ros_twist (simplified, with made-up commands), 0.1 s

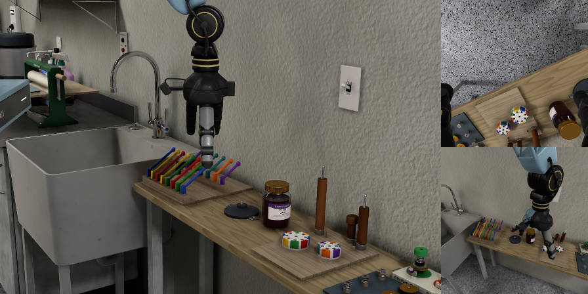R 642 -113 268, 0 0 -100, 0 100 0, 152, tips 0 -93 176, 30 124 157, 0 90 178, -30 124 157. Camera 579 -1423 612, 7 96 -25, 100 -7 1

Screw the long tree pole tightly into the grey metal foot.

twist: {linear: {x: 0.029, y: 0.008, z: 0.003}, angular: {x: 0.00, y: 0.00, z: 0.00}}
gripper: {position: 0.152}
thumb: {thumb_x: 0.000, thumb_y: 0.017, thumb_z: -0.001}
index: {index_x: 0.000, index_y: 0.000, index_z: 0.000}
middle: {middle_x: 0.000, middle_y: -0.015, middle_z: 0.000}
ring: {ring_x: 0.000, ring_y: 0.000, ring_z: 0.000}
